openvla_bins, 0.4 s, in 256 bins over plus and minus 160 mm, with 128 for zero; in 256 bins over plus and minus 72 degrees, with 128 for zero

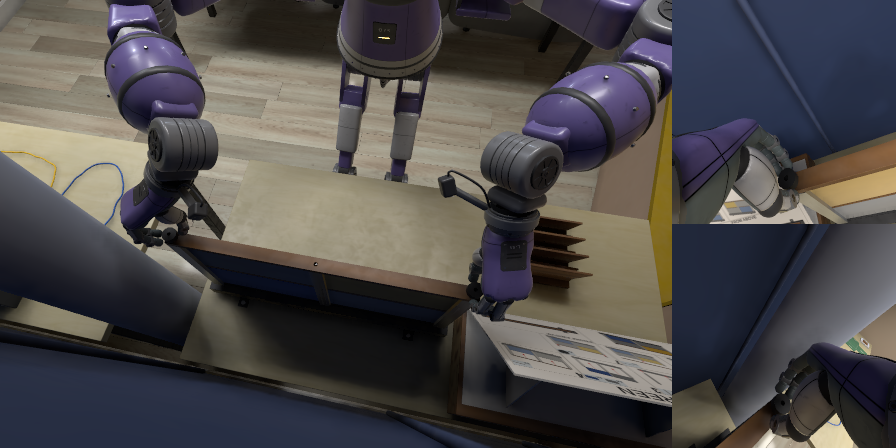R -288 16 651, 3 41 91, -97 24 -7, 27, tips 14 26 124, 24 68 125, 7 68 125, -10 38 61. L 222 103 592, 4 41 91, -7 -91 41, 25, tips 16 -27 124, 24 -68 125, 6 -67 124, -10 -38 61. Base. Camera 1657, -4 -42 -91

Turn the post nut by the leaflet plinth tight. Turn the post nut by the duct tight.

128 128 128 125 95 56 75 128 128 128 127 129 128 128 128 128 128 129 130 128 128 128 125 95 55 72 128 128 128 128 128 128 128 127 129 128 128 129 128 128 128
